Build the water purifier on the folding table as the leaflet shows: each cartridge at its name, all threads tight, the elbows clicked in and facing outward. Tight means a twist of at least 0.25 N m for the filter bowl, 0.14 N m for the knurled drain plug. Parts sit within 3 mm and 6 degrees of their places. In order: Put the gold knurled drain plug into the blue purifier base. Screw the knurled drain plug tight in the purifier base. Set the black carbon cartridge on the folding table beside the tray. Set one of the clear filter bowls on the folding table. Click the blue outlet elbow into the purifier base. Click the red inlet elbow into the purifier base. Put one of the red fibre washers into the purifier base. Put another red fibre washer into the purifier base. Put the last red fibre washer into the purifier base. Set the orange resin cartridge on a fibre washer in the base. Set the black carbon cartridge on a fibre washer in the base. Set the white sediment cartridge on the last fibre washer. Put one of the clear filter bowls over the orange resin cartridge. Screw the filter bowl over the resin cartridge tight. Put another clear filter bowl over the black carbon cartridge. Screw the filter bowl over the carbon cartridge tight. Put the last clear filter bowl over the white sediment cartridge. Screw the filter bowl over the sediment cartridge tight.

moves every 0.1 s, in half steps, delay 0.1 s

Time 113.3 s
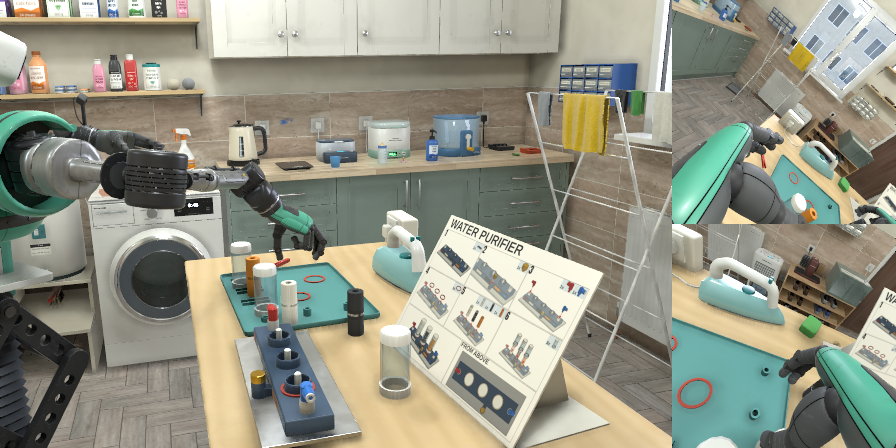C514 R478603592498598519599499516066t515507624i524587625m506587625r490540566l479539560e430541494 L369551672579528445445492417096t515512623i521394624m504394625r487393622l472396602e257588646

R492494608480488497500e540478617
R493498606482486496500e528478621
R494516596484488495500
R494542578487490498500
R498560547493494499500
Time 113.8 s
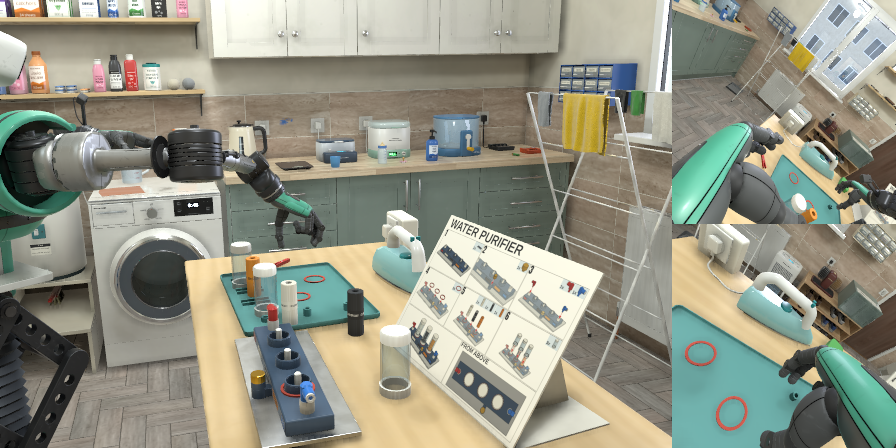C514 R476604619500600502596500527066t515507624i524587625m506587625r490540566l479539560e439536525 L369551672579528445445492417096t515512623i521394624m504394625r487393622l472396602e257588646

R500566516
R502554499
R500534496
R499514498
hold
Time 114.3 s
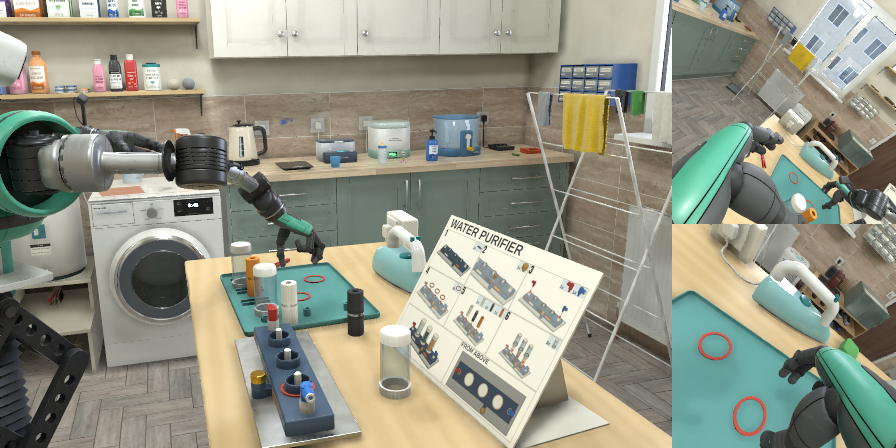C514 R476617622500600500596500528066t515506624i524587625m506587625r490540566l479539560e439540534 L369551672579528445445492417096t515512623i521394624m504394625r487393622l472396602e257588646

hold
hold
R500506500
R500514500
R499528498
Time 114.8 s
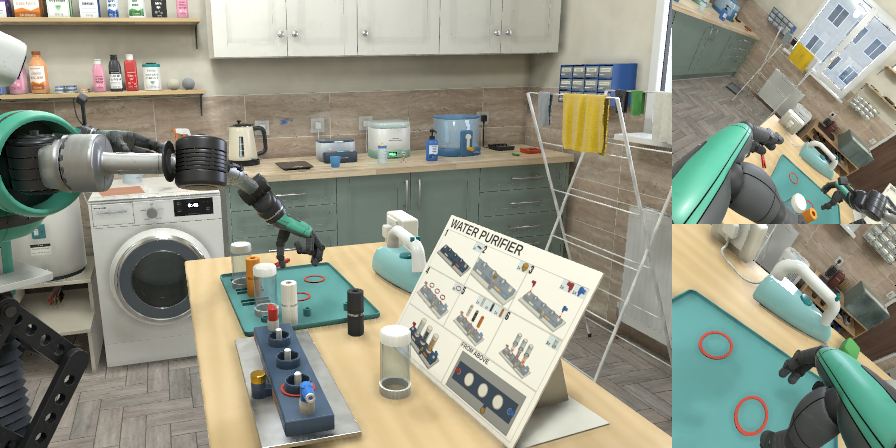C514 R475618622500600500596500528066t515506624i524587625m506587625r490540566l479539560e439541534 L369551672579528445445492417096t515512623i521394624m504394625r487393622l472396602e257588646

R499540498e499508512
R499546498499500498500
R499544498
R498534496
R501522497
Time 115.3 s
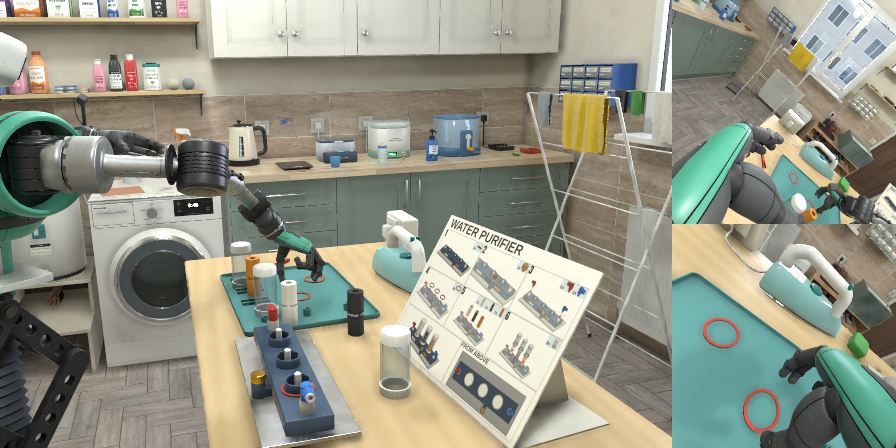C514 R475629622500600499596500529066t515506624i524587625m506587625r490540566l479539560e439544537 L369551672579528445445492417096t515512623i521394624m504394625r487393622l472396602e257588647

hold
hold
hold
hold
R500508500
R498516501
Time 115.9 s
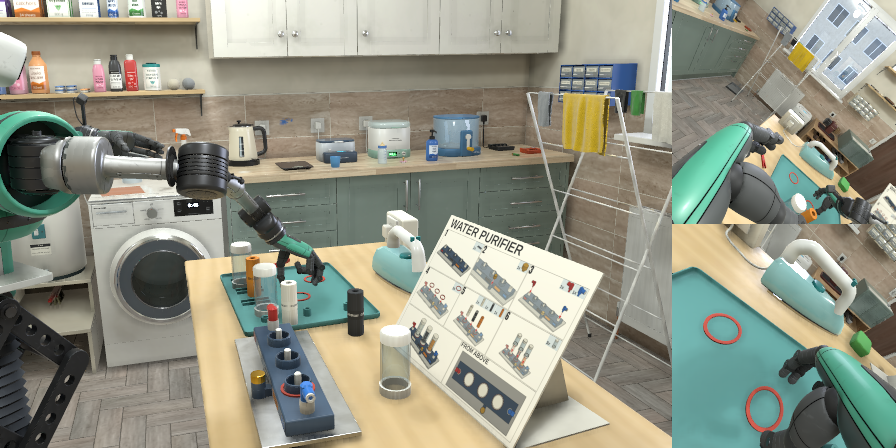C514 R475631622500600500596500529066t515506624i524587625m506587625r490540566l479539560e439545538 L369551672579528445445492417096t515512623i521394624m504394625r487393622l472396602e257588647

R498526501
R498528501
R499526498
R499518498t500504500i500497500m500497500
R499512498t500506500i500494500m500495500
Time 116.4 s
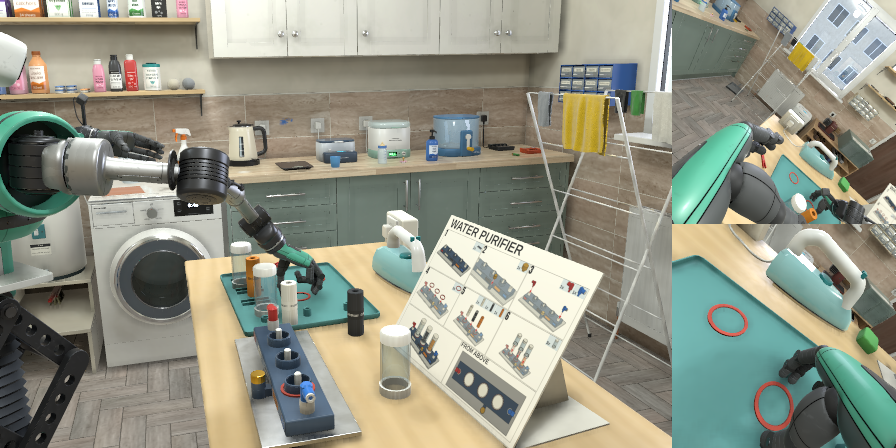C514 R475637622500600500596500529065t515507624i524587625m506587625r490540566l479539560e438548540 L369551672579528445445492417096t515512623i521394624m504394625r487393622l472396602e257588647

R500504500500498500500t500506500m500495500
Rt500505500i500495500m500495500
Rt500504500i500495500m500495500
Rt500504500i500495500m500495500
Ri500495500m500495500
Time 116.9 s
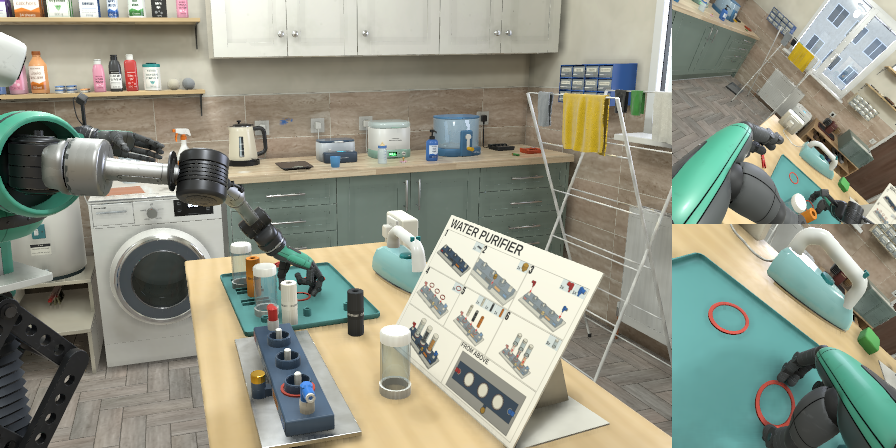C514 R475638622501600500596500529053t515513624i524579625m506583625r490540566l479539560e438548540 L369551672579528445445492417096t515512623i521394624m504394625r487393622l472396602e257588647

Rt500504500i500501500m500495500
R500502500500502500500t501499500m500495500
Rm500495500
Rt501503500i500498500m500499500
Rt501509499i500495499m500498499r500500499l500501498
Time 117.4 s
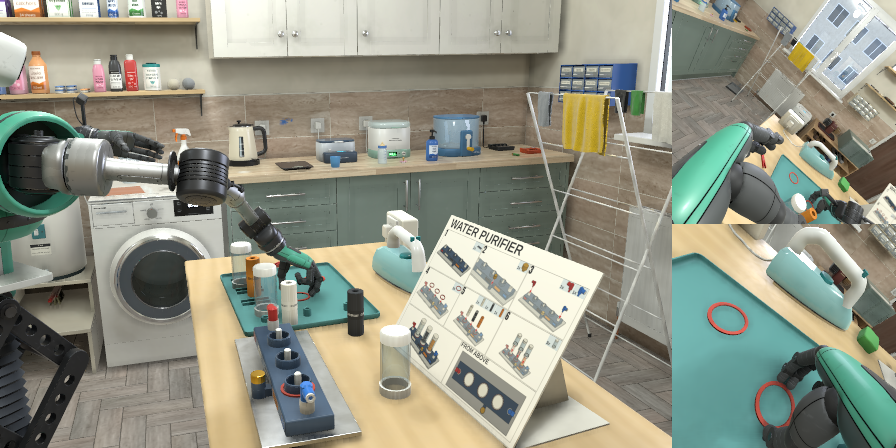C514 R475638622501600500596500529051t514512624i524579625m506578625r490540566l479539560e438548540 L369551672579528445445492417096t515512623i521394624m504394625r487393622l472396602e257588647

Rt501510499r500500497l500500497
Ri500497500m500497499
R500492500t501507500i500497501m500496500r500500497l500500497
R500480500t501506499i500496500m500495499r500500497
R500456500t500507499l501501498e503476485
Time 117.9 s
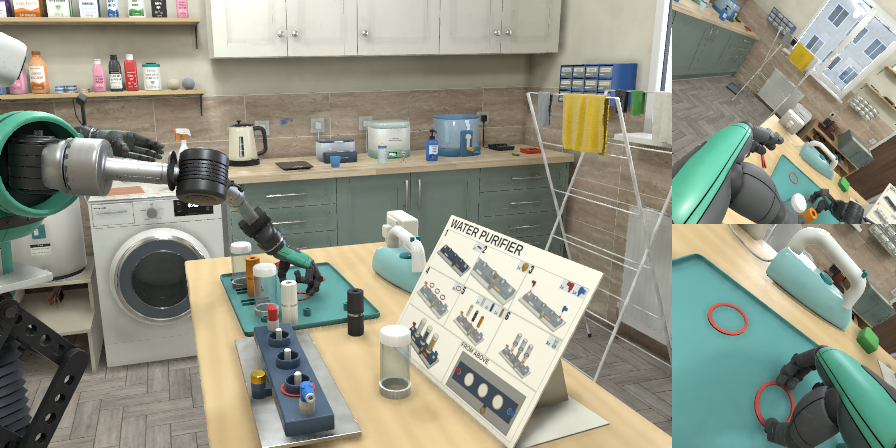C514 R475637622500600500596500529041t515520624i524574625m506577625r490540562l478539556e438548540 L369551672579528445445492417096t515512623i521394624m504394625r487393622l472396602e257588647

R499434498t500509499i499496499m500494499r500501497l501501498e505468484
R497412499t500510498l501501498e505466475
R498400496i499496499m500494499r500501498l500501498e504466473
R501394488501500502500r500501498l500501498e502464461
R500400475504502503500e501472450
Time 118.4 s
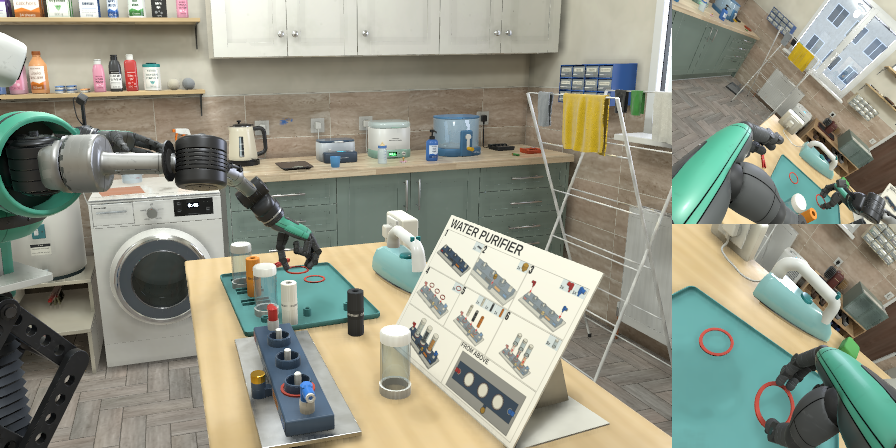C514 R475617621501600500596499528041t515519624i524573625m506577625r490541558l479541553e439541534 L369551672579528445445492417096t515512623i521394624m504394625r487393622l472396602e257588647

R501420447511506503500e496482420
R502444419514510504500r499501499l500501499e489496399
R505466398515512503500e478506382
R504484389518514504500
R503494387518514504500
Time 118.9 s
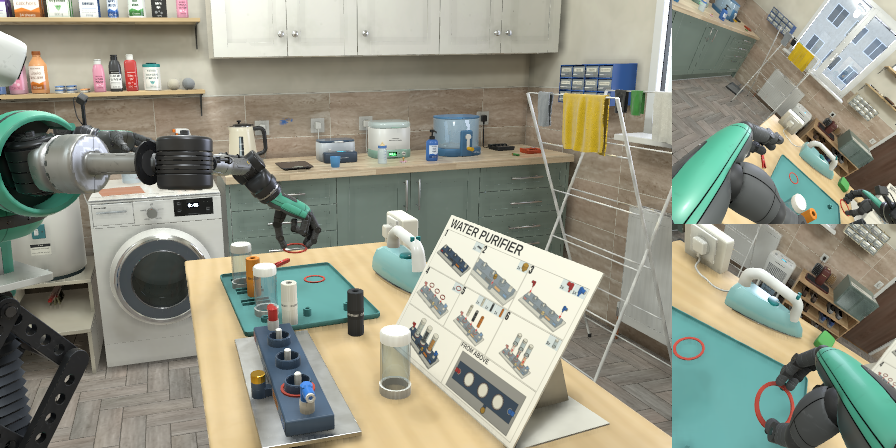C514 R475600604499599511598499521041t515519624i524573625m506576625r490542557l478542551e437537513 L369551672579528445445492417096t515512623i521394624m504394625r487393622l472396602e257588647

R504494392518514504500
R504496392514514504500
R504498392511514503500e431528408
R504500392506514503500e431524417
R503504394504512503500e428522429
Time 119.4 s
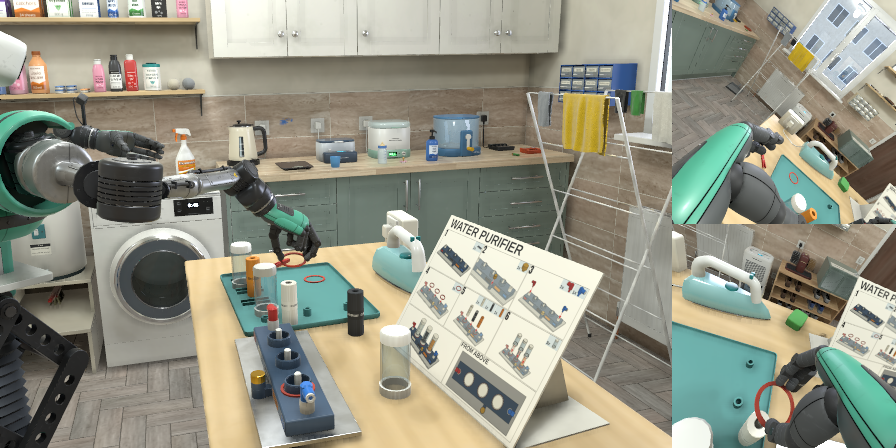C514 R476599576499597524600499508041t515519624i524573625m506576625r490542557l478542551e422543484 L369551672579528445445492417096t515512623i521394624m504394625r487393622l472396602e257588646

R502508393499514503500
R503508394496514502500
R503512394489514501500
R504512396488514502500
R505514398483514502500e452504473
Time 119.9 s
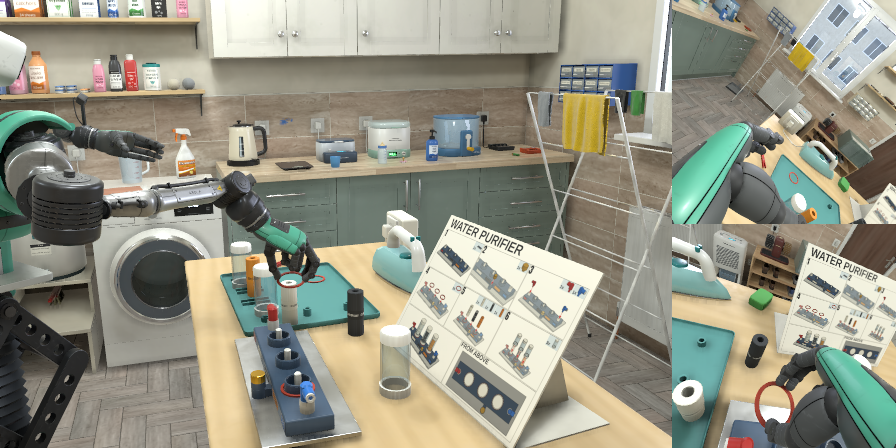C514 R477601548500598521600501496041t515519624i524573625m506576625r490542557l478542551e404546469 L369551672579528445445492417096t515512623i521394624m504394625r487393622l472396602e257588646

R503516399480514501500
R503516399480512501500
R503518399480512501500
R503530408483512502500
R504544426485510501500e483502493
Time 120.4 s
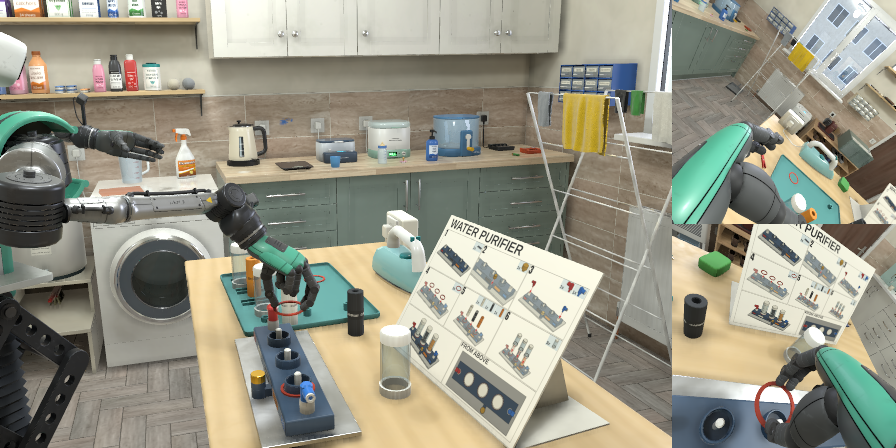C514 R478606520501600505599500484041t515519624i524573625m506576625r490542557l478542551e393545463 L369551672579528445445492417096t515512623i521394624m504394625r487393622l472396602e257588647

R503558455491506500500
R502562483496504500500
R500552496
R498532501
R498514501
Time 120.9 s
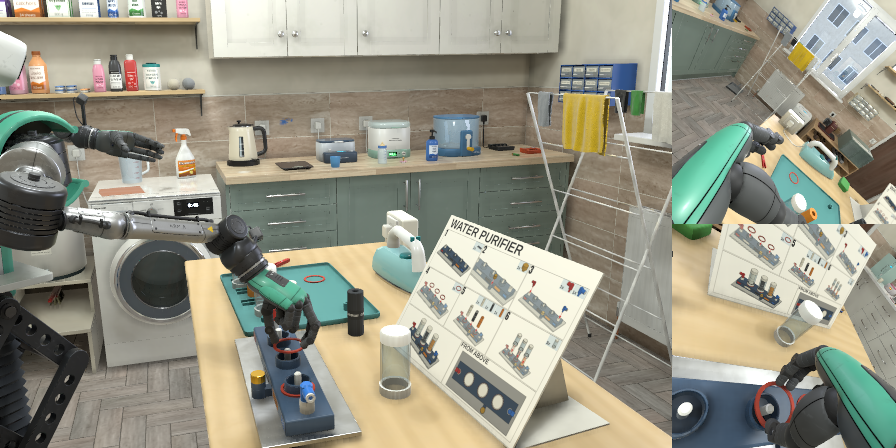C514 R478620512500600499598500480041t515519624i524573625m506576625r490542557l478542551e392546462 L369551672579528445445492417096t515512623i521394624m504394625r487393622l472396602e257588646

hold
R500500500
hold
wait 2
R496504502
R495508503
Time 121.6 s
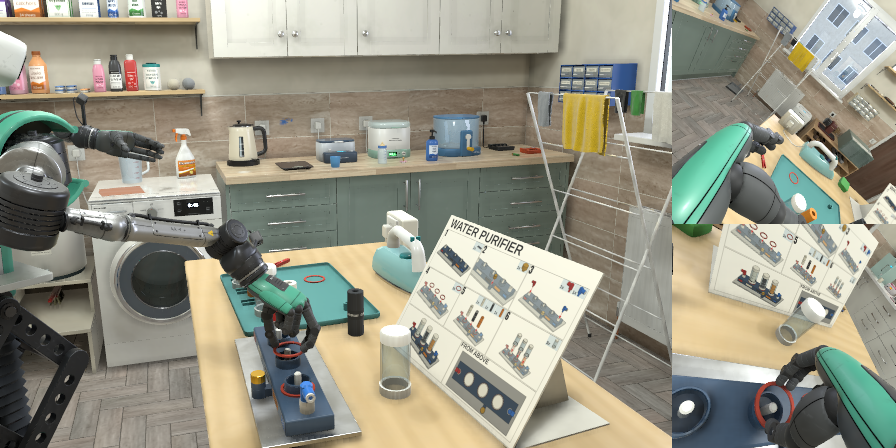C514 R478621512500600499598500480041t515519624i524573625m506576625r490542557l478542551e393546463 L369551672579528445445492417096t515512623i521394624m504394625r487393622l472396602e257588646

R497512504
R499512503
R498512501
R500510500t501510499r500501499
R500506500t501506499i500499500m500497499r500500501l500499501
